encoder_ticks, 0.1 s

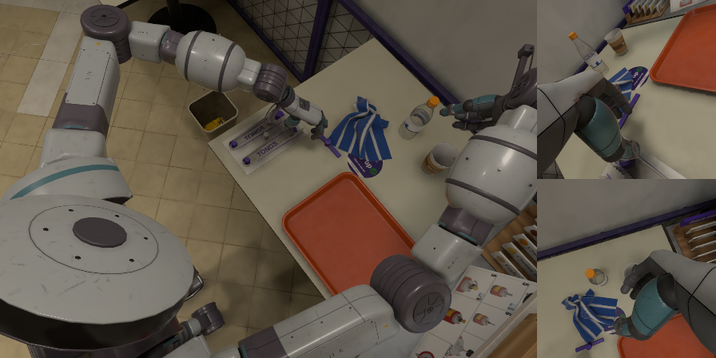R joints 114 13 -49 51 62 -100 74, 958 -40 1110, -28 56 -78, 68 -46 -57, 46, tips 21 25 153, 34 91 155, 9 91 154. L joints 101 64 -83 114 67 -48 23, 696 216 858, -2 -4 -100, -83 55 0, 54, tips 22 -21 153, 33 -95 154, 9 -96 154. Torso joints 403. Base. Camera 287 -149 1884, 21 26 -94, 84 -54 3
3340,2196,1486,2624,2752,907,2890,46,21,25,153,34,91,155,9,91,154,3196,2772,1104,3348,2814,1498,2307,54,22,-21,153,33,-95,154,9,-96,154,403,0,0,2048

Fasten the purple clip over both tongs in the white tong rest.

3340,2196,1486,2624,2752,907,2889,46,21,25,153,34,92,155,9,92,154,3187,2734,1116,3344,2695,1441,2480,54,22,-21,153,33,-96,154,9,-96,154,403,0,0,2048
